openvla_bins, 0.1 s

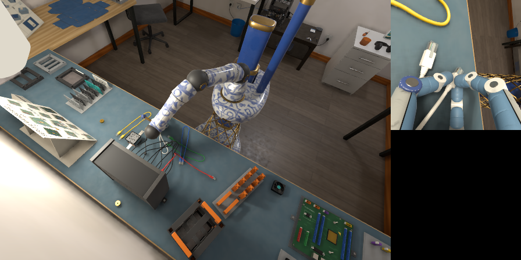R -213 -59 1119, -1 -27 96, 90 -43 -11, 6, tips 0 -13 145, 5 3 142, -11 8 145. Base. Camera 953, 7 -52 -85

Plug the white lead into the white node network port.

128 122 125 128 129 130 0 128 127 128 129 129 129 126 129 129 128 128 128
